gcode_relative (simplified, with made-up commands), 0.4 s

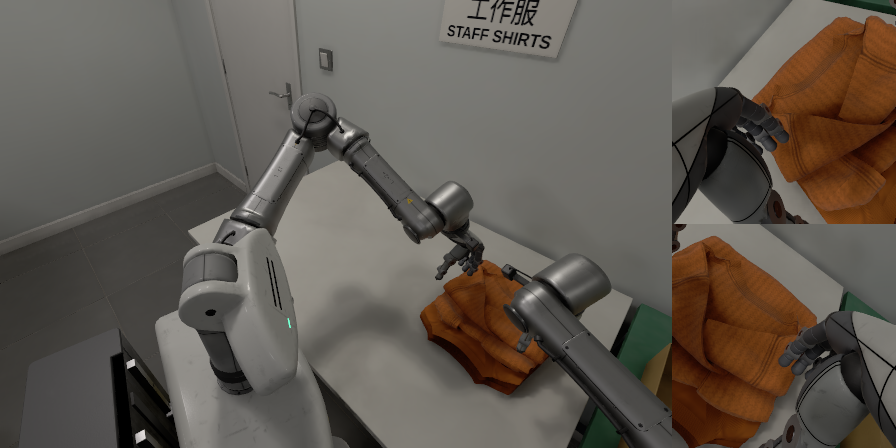R 592 -136 175, -21 -2 -98, 97 11 -21, 79, tips 11 3 134, 25 98 135, 6 99 135, -11 99 132. L 595 69 174, -21 1 -98, -97 9 21, 79, tips 11 -3 134, 25 -98 135, 6 -99 136, -11 -100 131. Base. Camera 52 -257 792, 40 67 -63, 85 -53 -2

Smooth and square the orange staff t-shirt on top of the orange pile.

T1 G91 G1 X29.9 Y-4.7 Z13.4 A-0.1 B4.0 C-3.3 S79.0
T2 G91 G1 X31.2 Y4.4 Z14.5 A0.3 B3.6 C2.6 S79.0
